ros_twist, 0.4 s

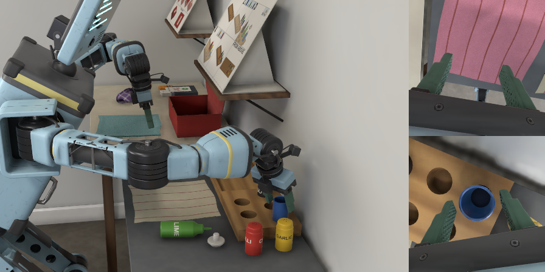R 701 -324 88, 32 23 -92, 58 -82 0, 62. L 393 231 147, 18 1 -98, 0 -100 -1, 66. Base. Camera 259 -1633 798, 16 92 -35, 99 -17 1

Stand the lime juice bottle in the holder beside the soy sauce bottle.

right_twist: {linear: {x: -0.126, y: -0.025, z: 0.087}, angular: {x: -0.28, y: 0.46, z: -0.36}}
right_gripper: {position: 0.062}
left_twist: {linear: {x: 0.000, y: 0.000, z: 0.000}, angular: {x: 0.00, y: 0.00, z: 0.00}}
left_gripper: {position: 0.066}
cmd_vel: {linear: {x: 0.000, y: 0.000}, angular: {z: 0.000}}
